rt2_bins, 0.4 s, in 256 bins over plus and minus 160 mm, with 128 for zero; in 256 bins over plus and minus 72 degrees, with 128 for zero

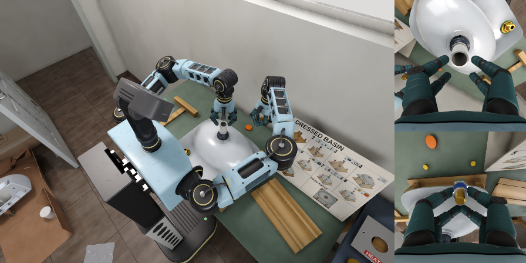R 543 -119 241, -13 1 -99, -7 -100 0, 18, tips 17 -17 131, 19 17 130, -19 6 127, -19 -5 127. L 381 -29 324, 0 0 -100, -64 77 0, 38, tips 18 27 131, 19 -27 131, -19 -26 131, -19 27 131. Base. Camera -43 -388 1013, 35 47 -81, 73 -68 -7

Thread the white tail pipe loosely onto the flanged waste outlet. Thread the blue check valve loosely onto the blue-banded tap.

0 128 128 130 128 128 128 249 128 128 128 128 128 128 128 128 128 128 128 128 135 197 134 128 128 181 181 128 129 129 128 126 129 128 125 129 128 131 129 128 128 128
